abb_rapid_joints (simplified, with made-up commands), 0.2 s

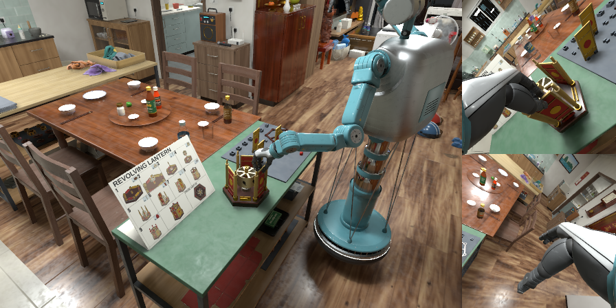R joints 121 21 -60 83 77 -115 57, 460 -109 691, 0 0 -100, 100 0 0, 96, tips 15 -12 123, 21 106 124, 4 106 125. L joints -18 33 76 77 62 -79 -55, 160 706 173, 6 1 -100, -97 -25 -6, 0, tips 16 -41 125, 22 -56 125, 4 -56 125. Torso joints 404. Base. Camera -550 1433 927, 65 -51 -55, -62 -79 0
T_ROB_R: MoveAbsJ [120.8,20.6,-59.8,83.4,76.9,-115.1,57.4], v10, fine, tool0;
T_ROB_R: g_MoveTo 96.0;
T_ROB_R: Set_thumb [15.0,-12.0,123.1];
T_ROB_R: Set_index [21.2,105.6,124.3];
T_ROB_R: Set_middle [4.0,106.3,125.3];
T_ROB_L: MoveAbsJ [-17.6,32.6,75.9,76.8,61.9,-78.6,-55.2], v10, fine, tool0;
T_ROB_L: g_MoveTo 0.0;
T_ROB_L: Set_thumb [16.1,-41.0,124.5];
T_ROB_L: Set_index [21.6,-56.0,125.3];
T_ROB_L: Set_middle [4.0,-55.8,124.9];
Set_torso [403.8];
Set_base [0.0,0.0,0.0];

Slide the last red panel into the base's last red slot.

T_ROB_L: MoveAbsJ [-17.4,32.7,75.7,76.6,61.8,-78.4,-55.2], v10, fine, tool0;
T_ROB_L: Set_thumb [18.3,-57.1,118.5];
T_ROB_L: Set_index [20.7,-46.9,121.7];
T_ROB_L: Set_middle [4.3,-50.3,122.4];
Set_base [-0.2,0.2,0.0];
